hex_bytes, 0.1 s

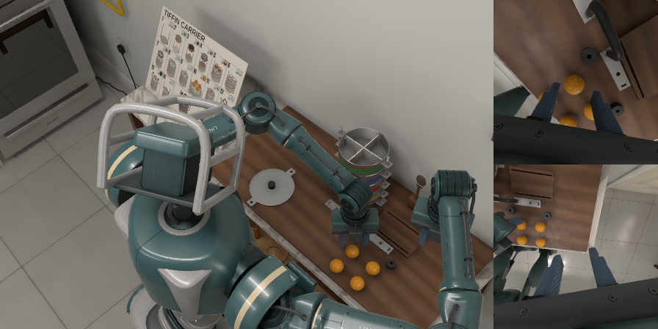R 293 1093 615, 1 100 1, 88 -1 -47, 40. L 146 1301 750, 2 100 0, 100 -2 -6, 48. Base. Camera 1378, -8 78 62, 99 10 0

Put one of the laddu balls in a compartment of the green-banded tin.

800800800800800800A328037FE866800800800913800800800
